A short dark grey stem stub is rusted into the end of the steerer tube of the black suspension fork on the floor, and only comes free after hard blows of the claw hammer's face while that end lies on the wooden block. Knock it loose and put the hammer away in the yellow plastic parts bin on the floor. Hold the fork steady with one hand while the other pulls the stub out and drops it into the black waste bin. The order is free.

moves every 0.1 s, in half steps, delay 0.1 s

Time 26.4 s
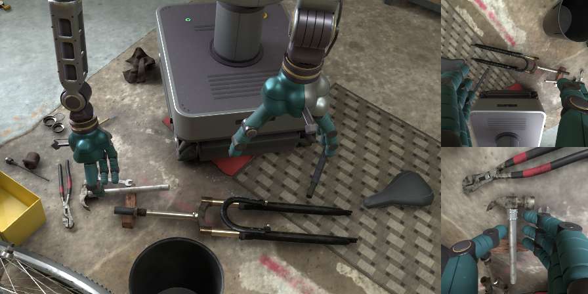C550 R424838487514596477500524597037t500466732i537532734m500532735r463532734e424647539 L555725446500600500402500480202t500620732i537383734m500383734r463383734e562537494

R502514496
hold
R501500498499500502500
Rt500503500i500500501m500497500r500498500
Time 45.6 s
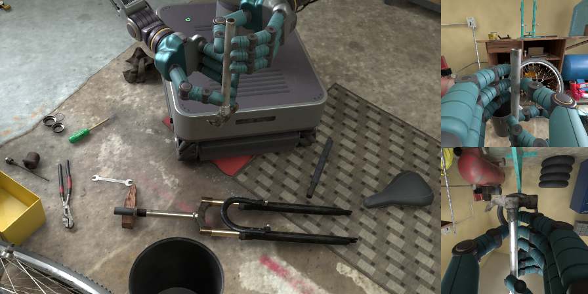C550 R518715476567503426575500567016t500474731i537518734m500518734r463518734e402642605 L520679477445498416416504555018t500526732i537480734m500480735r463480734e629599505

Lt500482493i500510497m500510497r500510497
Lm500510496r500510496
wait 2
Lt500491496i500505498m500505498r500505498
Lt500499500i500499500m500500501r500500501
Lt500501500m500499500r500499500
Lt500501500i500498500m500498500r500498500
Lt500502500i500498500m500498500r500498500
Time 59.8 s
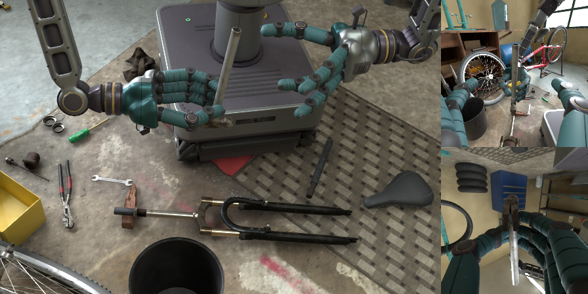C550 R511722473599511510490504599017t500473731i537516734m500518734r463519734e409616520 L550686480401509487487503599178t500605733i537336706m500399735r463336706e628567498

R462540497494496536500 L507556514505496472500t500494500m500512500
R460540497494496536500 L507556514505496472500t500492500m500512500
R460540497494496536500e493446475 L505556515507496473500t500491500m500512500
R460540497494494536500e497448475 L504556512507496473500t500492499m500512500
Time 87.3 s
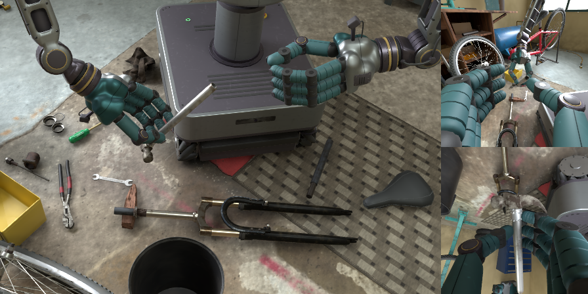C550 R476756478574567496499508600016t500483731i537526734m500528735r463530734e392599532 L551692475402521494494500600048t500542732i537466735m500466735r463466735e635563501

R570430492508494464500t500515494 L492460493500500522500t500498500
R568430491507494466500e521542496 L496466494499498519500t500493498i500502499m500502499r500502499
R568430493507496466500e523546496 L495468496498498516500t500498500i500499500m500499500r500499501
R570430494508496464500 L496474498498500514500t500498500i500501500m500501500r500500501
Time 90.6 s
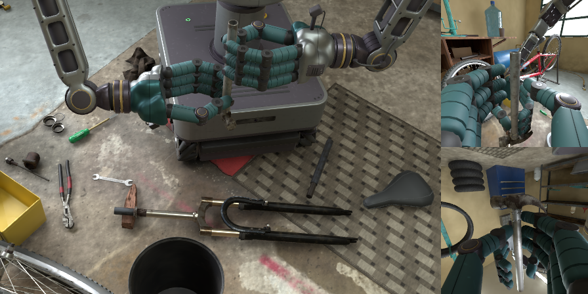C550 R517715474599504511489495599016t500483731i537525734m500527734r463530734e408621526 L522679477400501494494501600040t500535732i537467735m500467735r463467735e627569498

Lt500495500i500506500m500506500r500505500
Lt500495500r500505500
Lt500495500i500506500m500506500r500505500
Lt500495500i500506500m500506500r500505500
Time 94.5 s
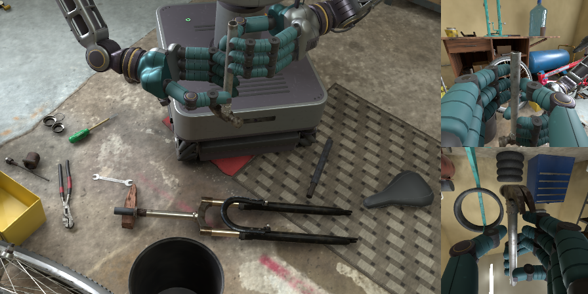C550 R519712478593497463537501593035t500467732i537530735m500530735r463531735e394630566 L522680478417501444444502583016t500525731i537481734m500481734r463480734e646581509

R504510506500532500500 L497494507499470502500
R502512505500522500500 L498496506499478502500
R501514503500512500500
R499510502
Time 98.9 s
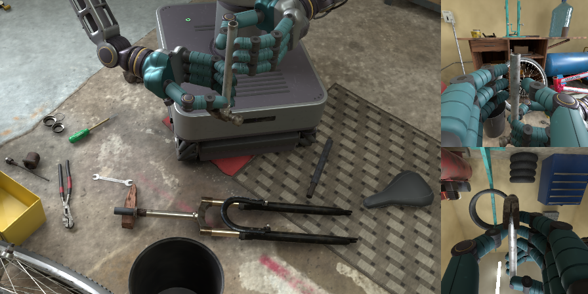C550 R518717478588496453547501588016t500471731i537516734m500516734r463516734e398637579 L521679478430500429429501570034t500533732i537470735m500471735r463471734e649594514

hold
hold
L509496510t500506500i500495500m500495500r500495500
L522496524t500508500i500492500m500492500r500492500
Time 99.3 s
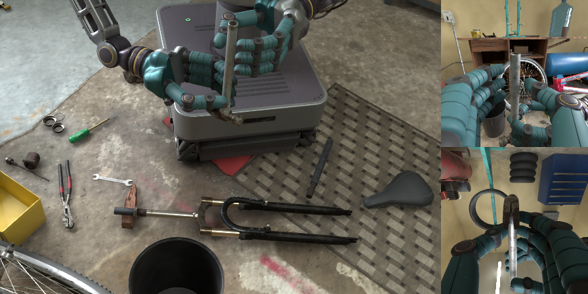C550 R518717478588496453547501588016t500471731i537516734m500516734r463516734e398637580 L521679478430500429429501570043t500537732i537465735m500466735r463465734e649594514

L541498543t500508500
L555498557
R502494501 L559496561
L558496558
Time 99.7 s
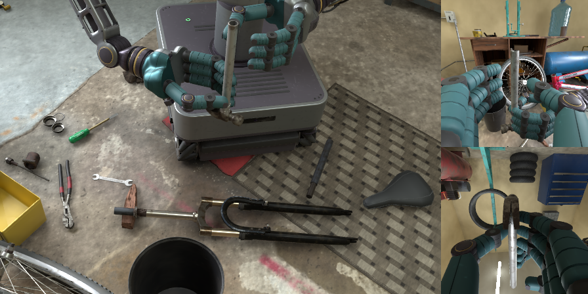C550 R518717478588496453547501588016t500471731i537516734m500516734r463516734e398637579 L530679487430501428428501570059t500545732i537457735m500458735r463458734e655593518

L550496553
L543498543e521500517
L531496530
hold
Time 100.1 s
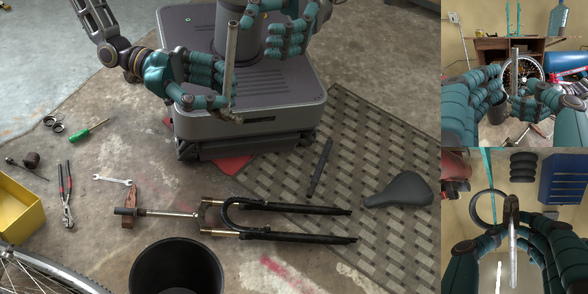C550 R518717478588496453547501588016t500471731i537516734m500516734r463516734e398637579 L540679497430501428428501570060t500546732i537457735m500458735r463457734e662593523

L503496503
hold
hold
hold
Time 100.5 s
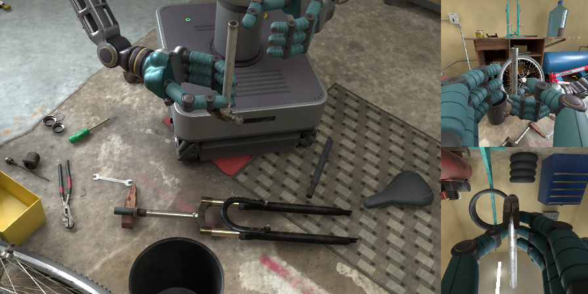C550 R519717478588496453547501588016t500471731i537516734m500516734r463516734e398637579 L541679498430500429429501570060t500546732i537457735m500458735r463457734e662593524

L501498503
L501500503
L501500503
hold
L501498503
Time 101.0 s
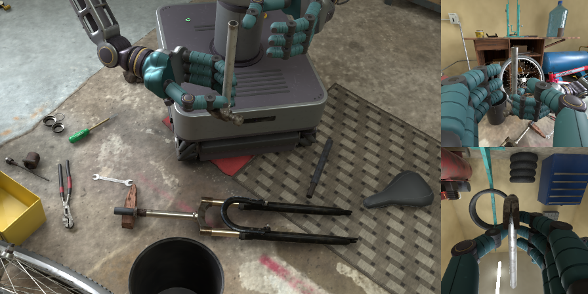C550 R518717478588496453548501588016t500471731i537516734m500516734r463516734e398637579 L541679498430500429429501570060t500546732i537457735m500458735r463457734e662593524

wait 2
Li500499500m500499500r500499500
Lt500511504i500483503m500489503r500483503
Lt500535507i500448505m500466505r500450505
Lt500559504i500402486m500449503r500402486
Lt500559498i500410478m500439497r500409478
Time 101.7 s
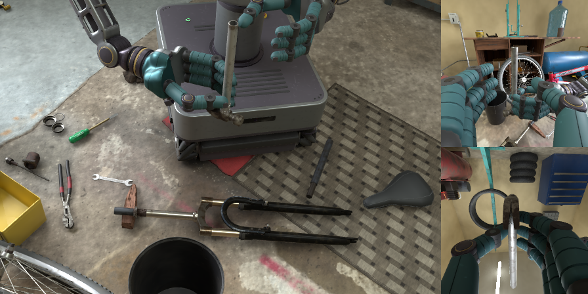C550 R518717478588496453548501588016t500471731i537516734m500516734r463516734e398637579 L541680498430500429429501570099t500564737i537425741m500437740r463426740e662593524

Lt500544494i500441476m500456495r500439476
Lt500524494m500475495r500475485
Lt500508497i500482486r500484488
Lt500506498r500487490
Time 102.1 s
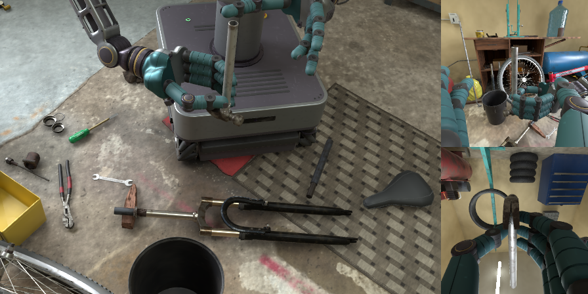C550 R518717478588496453548501588016t500471731i537516734m500516734r463516735e398637579 L541679498430500428428501570202t500615734i537348717m500385735r463347716e662593524

hold
R496500500501498503500 L502500501501500498500t500494499m500504500
R481512499501494509500e490484483 L503512499502502494500t500488500m500510500
R466524495501490518500 L503524497506504490500m500511500
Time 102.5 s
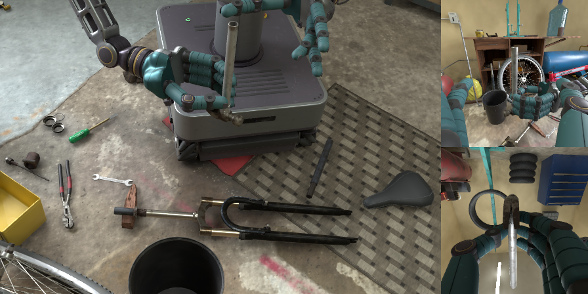C550 R518718478588498453547501588016t500471731i537516734m500516734r463516734e397637579 L541680498430501429429502570200t500614733i537336707m500386735r463335706e662593524

R450538490501486524500 L507536494510506487500t500492499m500511499
R442544489501484529500 L507542492511506483500t500494499m500510499
R439548490502484531500 L508550490513508479500t500495499m500511499
R440548488502484531500 L508552490514508477500t500494500m500512500
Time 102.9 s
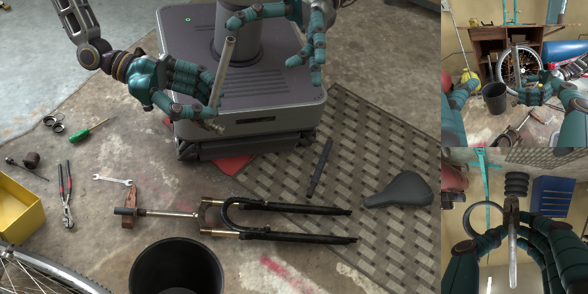C550 R508727476591513462538507592016t500471731i537516734m500516734r463516734e393629570 L542689497428512432432504573174t500603732i537336707m500401734r463336706e661589522

R442548489502482531500e487448432 L508554490514508476500t500493500m500513500
R442548489502482533500 L508554490516508476500t500492500m500513501
R442548489502482533500 L506554490516508476500t500492499m500513500e462454461
R440548488503484534500 L508554490516508476500t500492499m500512500e459456462
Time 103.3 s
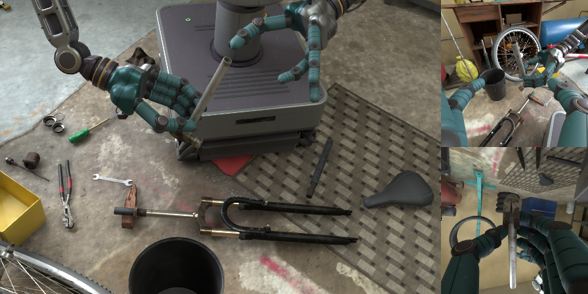C550 R496739474590533473524512596016t500471731i537516734m500516734r463516734e390619556 L543701495427529438437506577151t500595732i537336707m500416735r463336707e657582516

R440548488504484532500 L506554492515508474500t500492500m500512500e457458463
R440546488503484534500 L506554490514508476500t500491500m500512500e454462464
R442548489502482533500 L502554490514508476500t500490500m500512500
R442548489502482533500 L497552490516508476500t500490500m500512500
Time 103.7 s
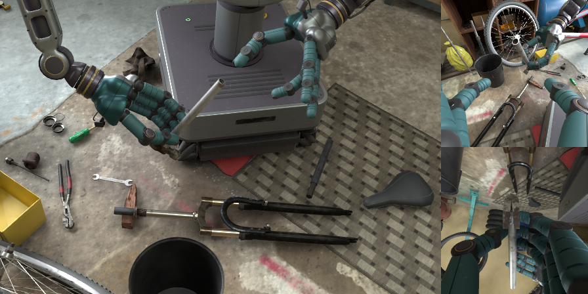C550 R484750472584552484510514598016t500471731i537516734m500516734r463516734e391610542 L544714493429546446443507582127t500586732i537336707m500431735r463336707e649576510

R442550489503482534500 L490550492516508476500t500490500m500512500
R442548489503484534500 L485550489514506477500t500490500m500512500
R444548488503484534500 L480550490514506477500t500490500m500512500
R442548489502482533500 L473550491513506479500t500490500m500512500e416486461
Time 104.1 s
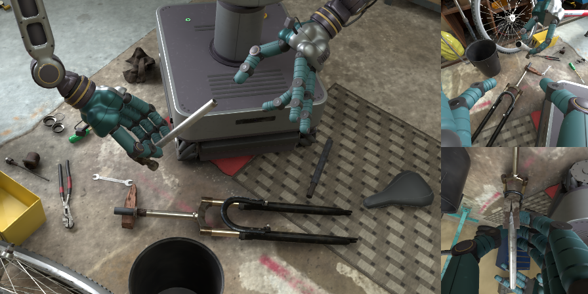C550 R472762470572569494496513599016t500471731i537516734m500516734r463516734e396604528 L542726491434560455448507585102t500575732i537336707m500445735r463336707e638572503

R444546488501482535500 L469548492511506479500t500488500m500512500
R444548490503482536500 L463548491511506479500t500488500m500512500
R444548490503482536500e555490434 L458544491510506480500t500488500m500512500
R444548490503484534500e560500438 L452544491512506481500t500488500m500505500
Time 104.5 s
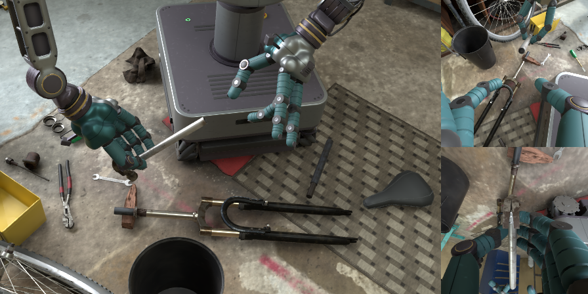C550 R460774468556583503481509598016t500471731i537516734m500516734r463516734e404601515 L535737489441572463453506588075t500562732i537336707m500459735r463336707e623572497

R445550491502484533500 L447544491509504482500t500488500m500505500
R452554491502484531500 L443544492509504482500t500488500
R459562494502486527500 L442546494509506482500t500488500
R471568497500490522500 L440544493509506482500t500488500e377502489
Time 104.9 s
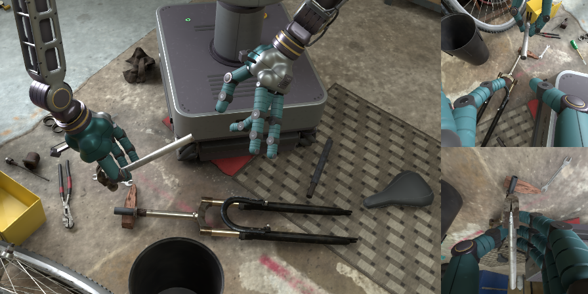C550 R448786466538592510469502595017t500471731i537516734m500516734r463516734e416603505 L524747487447580471457504590056t500549732i537336707m500465735r463336707e605573492

R481574499498494514500 L440542493509506482500t500499500m500502500e375504494
R491574501498498510500 L440542493509506482500t500495498i500504504m500510497r500503502e379508500
R497568501 L441544491507504483500t500497500i500500499m500499500r500501500e378512506
R500556500 L443544492507504483500t500495500i500499499m500498500r500499499
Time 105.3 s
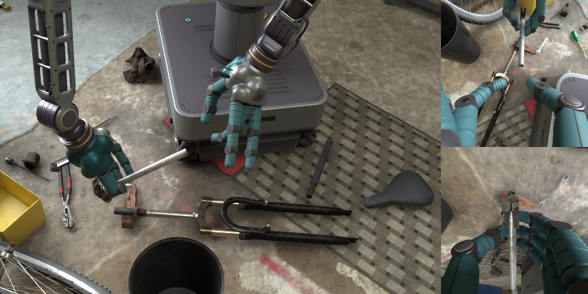C550 R445802465532594513465499594017t500471731i537516734m500516734r463516734e428619505 L512758486455587480461502592043t500542731i537337708m500471733r463338708e583575491

R499540502 L445542492507506483500
R499526502 L449540492506506485500t500499500i500499499m500501500r500499499
R499510502 L457538493504504491500t500495499i500506505m500509498r500506506
L469538496500502494500t500500501i500501500m500499500r500501500
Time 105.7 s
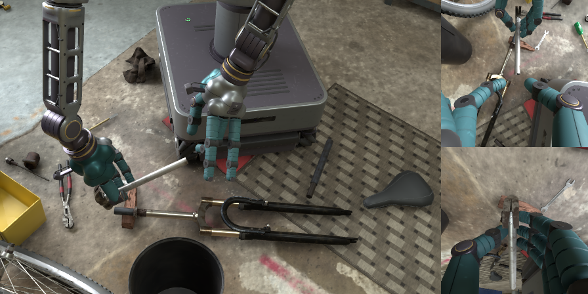C550 R445810465531594512466499594017t500471731i537516734m500516734r463516734e435632510 L501768484463592487465500594043t500539732i537336707m500468734r463336707e564579494

L481536494500500496500t500498500i500498499m500497501r500499499
R500492500499500502500 L484532496
L491526496t500499500
L494518498
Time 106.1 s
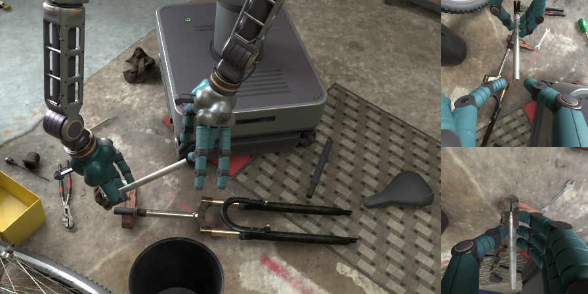C550 R445811465530595511466500594017t500471731i537516734m500516734r463516734e435632510 L497776483465593488465499594042t500537732i537335706m500467734r463336707e557586496

hold
L500498500
hold
R499492502
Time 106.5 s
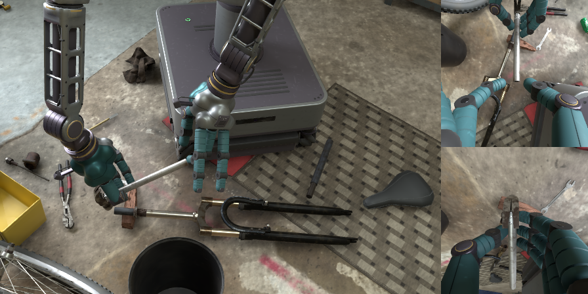C550 R445811465530595511466500594017t500471731i537516734m500516734r463516734e436632510 L496778483465593487465500594042t500537732i537335706m500467735r463336706e556589497

hold
hold
R500490500 L500496500
R500488500 L499496497
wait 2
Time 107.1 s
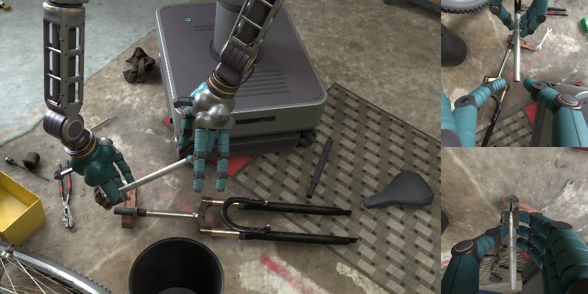C550 R445810465530595511466500594017t500471731i537516734m500516734r463516734e435631510 L496778483465593487465500594042t500537732i537335706m500467735r463336706e556589497

L501496503
hold
Lm500501500
L497506501t500499500
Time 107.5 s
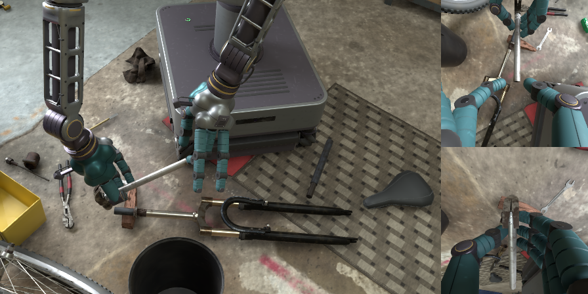C550 R445810465530595511466499594017t500471731i537516734m500516734r463516734e435631510 L496778483465593487465500594042t500537732i537335706m500467735r463336706e556589497

R499490497 L491524501499498502500
L487542501
R500488496 L484552498
L483550495498498499500
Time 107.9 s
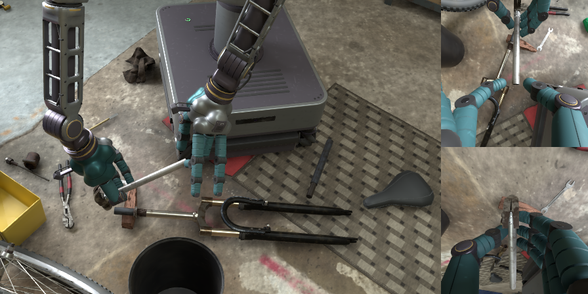C550 R444810465530595511466500594017t500471731i537516734m500516734r463516734e435631510 L494784482465593487464499593040t500536732i537335706m500468734r463336706e556595499

L483544495
L486534497
L490526498
L494516500
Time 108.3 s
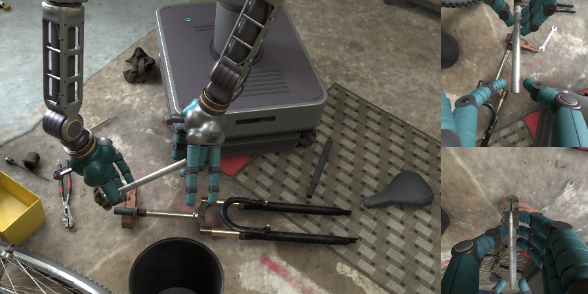C550 R444810465530595511466500594017t500471731i537516734m500516734r463516734e435630509 L491794481466593487464499593040t500536732i537335706m500468734r463336706e555606503

L496504498
hold
hold
Lt500495500m500505500
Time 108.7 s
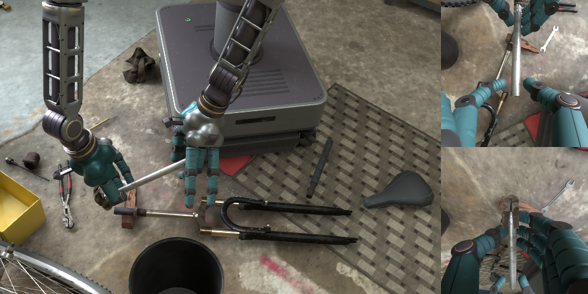C550 R444810465530595511466499594017t500471731i537516734m500516734r463516734e435631509 L490795481466593486463500593040t500536732i537335706m500468734r463336706e554609505

hold
Lm500505500
Lt500495500m500505500
Lt500496500m500505500
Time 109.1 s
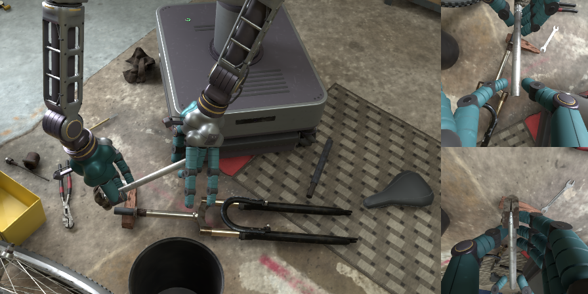C550 R444810465530595511466499594017t500471731i537516734m500516734r463516734e435631509 L490795481466593486463500593030t500531732i537335706m500473734r463336706e554608505

Lt500496500m500505500
Lt500496500m500505500
Lt500496500m500505500
Lt500496500m500505500
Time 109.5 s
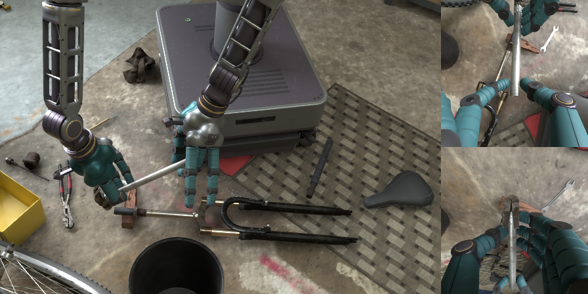C550 R444810465530595511466499594017t500471731i537516734m500516734r463515734e435631509 L490795481466593486463500593020t500527732i537335706m500478735r463336706e554608505

Lt500499500m500501500
Lt500493497i500504503m500511495r500505504
Lt500486494i500509507m500522490r500510508
Lt500482492i500510508m500528487r500510508
Li500510508r500510508
Lt500483493i500510508m500527488r500510507
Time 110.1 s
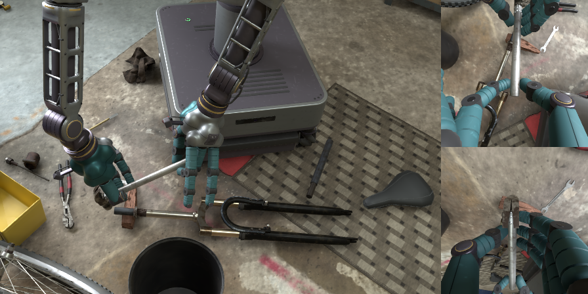C550 R445810465530595512466499594017t500471731i537516735m500516734r463515734e435631509 L490795481466593486463500593015t500524731i537343712m500481734r463344713e554608505

Li500510507r500511507
Li500511507r500511507
Li500511507r500511507
Li500511506r500511506
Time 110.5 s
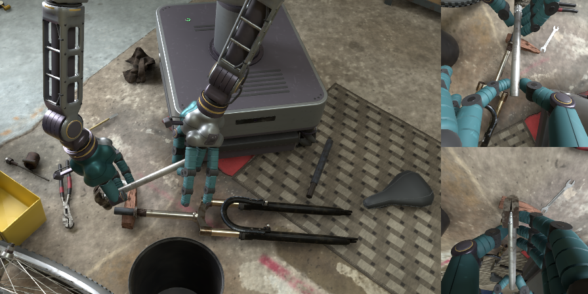C550 R445809465530595512466499594017t500471731i537516735m500516734r463515734e435631509 L490795481466593486463500593014t500524731i537355721m500481734r463356721e554609505

R500494500 Li500511506r500511506
R500498500501500498500 Li500511506r500510505
R502502501502500496500 Li500510505r500508504
R499506502502500494500 Lr500507504
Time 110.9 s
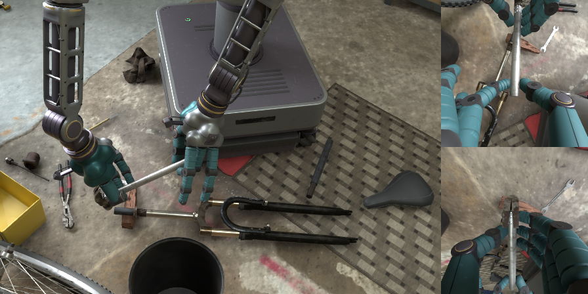C550 R445810465531594512466499594017t500471731i537516735m500516734r463515734e436632510 L490795481466593486463500593014t500524731i537368729m500481734r463369729e554609505

R499510502502500496500
R500506504500500496500e575584548
R503500503e553556535
hold
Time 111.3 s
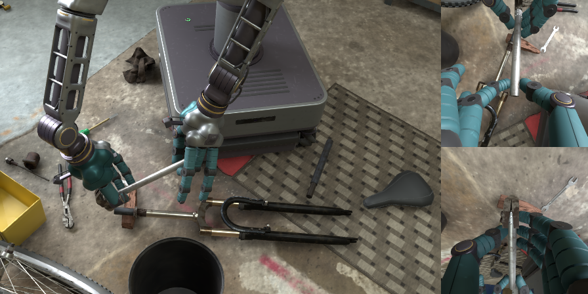C550 R445812465535592514466498594017t500471731i537516735m500516734r463515734e447646518 L490796481466593486463500593014t500524731i537375732m500481734r463376732e553609505

R502494501
R501494503499500502500
hold
hold
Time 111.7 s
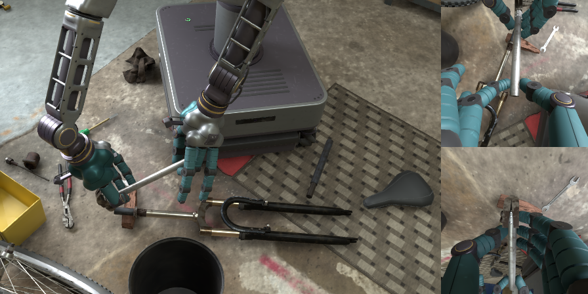C550 R446813465536592514466499594017t500471731i537516735m500516734r463515734e450649519 L490796481466593486463500593014t500524731i537375732m500481734r463376732e554609505

hold
Lt500488496m500519492
Lt500497499m500506498
Lt500501500m500499500
R501492503 Lt500501500m500499500
Lt500502500m500499500
Lt500502500m500498500
Lt500505500i500491496m500494500r500491495
Lt500506500i500478488m500493500r500478488
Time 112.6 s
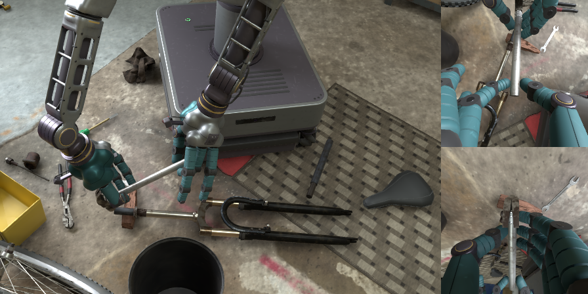C550 R446813465536592514466499594017t500471731i537516735m500516734r463515734e449648519 L490795481466593486463500593021t500527731i537375732m500478734r463376732e554608505

Li500474485r500473485
Lt500502500i500479486r500474484
R500490500 L500494500t500499500i500482486r500481486
R499486497i500489496m500491497 L497488497i500487490r500488490
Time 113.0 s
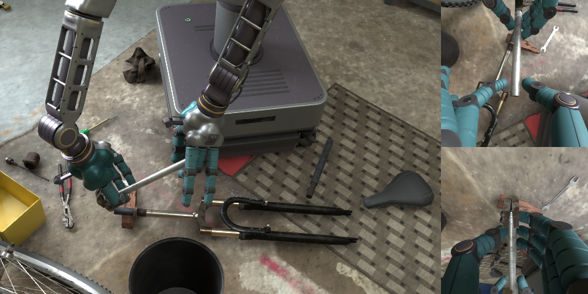C550 R446813465535593514466499594017t500471731i537516735m500516734r463515734e450648519 L490795481466593486463500593032t500532731i537348716m500472734r463346715e554608505

R497484497e503508503 L494484493i500490492m500503500r500492493
R497486497 L495486496t500496500m500504500
Lm500504500
Lm500505500
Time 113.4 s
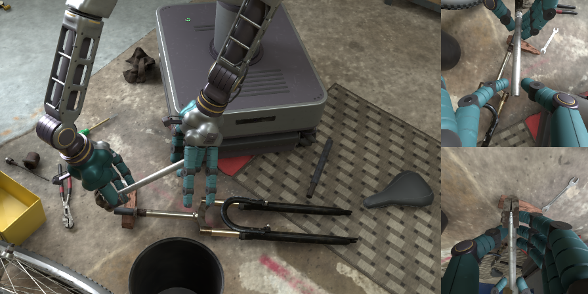C550 R445812464535593514466499594017t500471731i537516735m500516734r463515734e450649519 L490793480466593486463500593027t500529731i537338709m500475734r463335706e553607504

Lt500496500m500504500
Lm500504500
Lt500496500m500505500
Lt500498499i500498498m500506498r500501501
Lt500491496i500502502m500516493r500505505
Lt500484493i500507506m500526488r500510509
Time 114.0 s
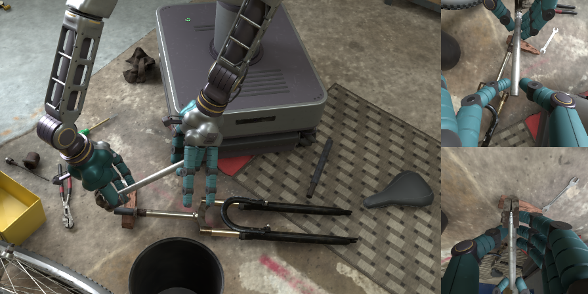C550 R445812464535593514466499594017t500471731i537516735m500516734r463515734e450649519 L490794480466593486463500593019t500526732i537339709m500479735r463335706e553607504

Lt500482493i500511509m500527488r500512510
Li500512509r500511508
Li500510508r500510508
Li500507505r500511507
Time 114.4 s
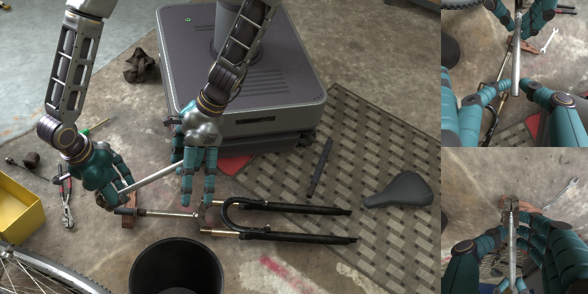C550 R445812464535593514466499594017t500471731i537516735m500516734r463515734e450649519 L489794480466593486463500593016t500525731i537349718m500481734r463348717e553607504

Li500506504r500511507
hold
Lr500510505
Li500497498r500509505
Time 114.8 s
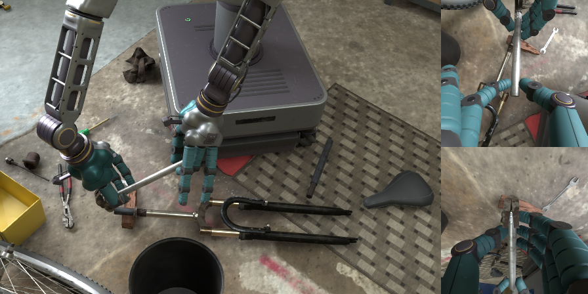C550 R445812464535593514466499594017t500471731i537516735m500516734r463515734e450649520 L489794480466593486463500593016t500525731i537361726m500481734r463360725e553607504

Lr500509505
R501490503 Lr500508504
hold
hold
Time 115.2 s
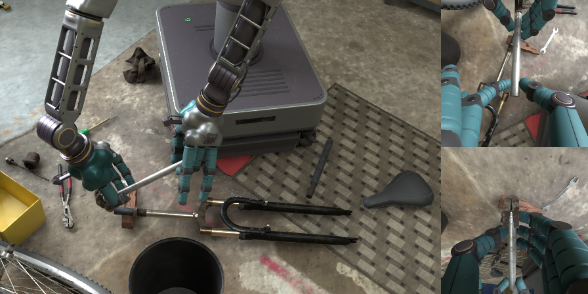C550 R445812464535593514466499594017t500471731i537516735m500516734r463515734e450649519 L489794480466593486463500593016t500525731i537362727m500481734r463370730e553607504

L500496500m500525489r500503501
Lt500492497i500498499m500512495r500501500
Lt500501500i500499500m500500501r500499500
Lm500499500
Lt500502500i500501501m500499500
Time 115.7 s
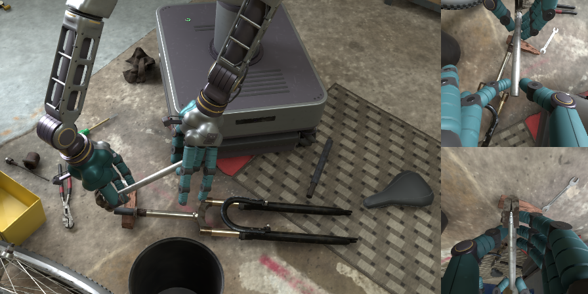C550 R445812464535593514466499594017t500471731i537516735m500516734r463515734e450649519 L489794480466593486463500593018t500526731i537362727m500479734r463374732e553607504

Lt500502500m500498499
Lt500502500
Lt500502500m500498500
Lm500499500
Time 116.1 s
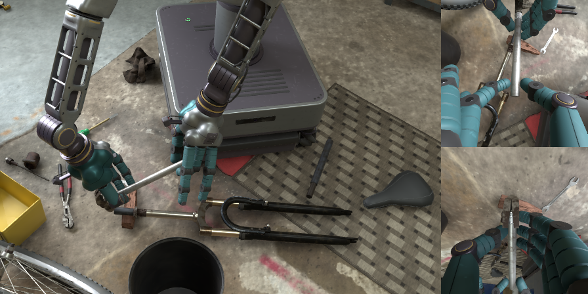C550 R445812465535593514466499594017t500471731i537516735m500516734r463515734e450649519 L489794480466593486463500593024t500529731i537362727m500477734r463373732e553607504

L502498501
L502502501t500501501i500484489m500499501r500474484
L501502503t500497501i500474480m500503501r500463475
L501500503
Lt500495500m500505500
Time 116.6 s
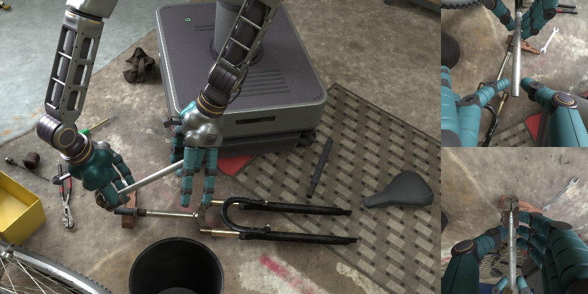C550 R445812465535593514466499594017t500471731i537516735m500516734r463515734e450649519 L490794480466593486463500593023t500529732i537344714m500478735r463345715e553608505

Lt500498500m500506500
Lt500496498i500499499m500507497r500500499
Lt500489496i500504504m500517493r500506505
Lt500481492i500510508m500526487r500510508
